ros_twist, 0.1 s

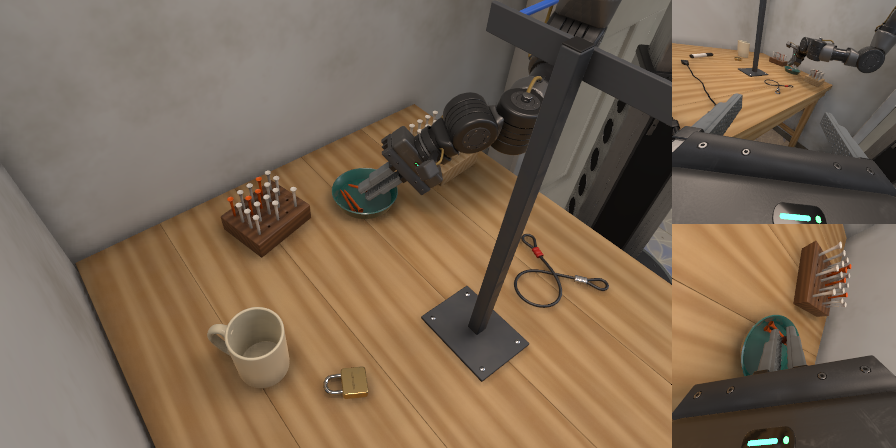R 357 -614 60, 22 -73 -65, 3 -66 75, 9. L 467 108 123, -9 -99 -7, -100 9 4, 110. Camera 983 -505 683, -64 -18 -75, -23 97 -3

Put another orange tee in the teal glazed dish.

right_twist: {linear: {x: -0.004, y: -0.001, z: -0.047}, angular: {x: -0.02, y: 0.49, z: 0.36}}
right_gripper: {position: 0.000}
left_twist: {linear: {x: 0.000, y: 0.000, z: 0.000}, angular: {x: 0.00, y: 0.00, z: 0.00}}
left_gripper: {position: 0.110}
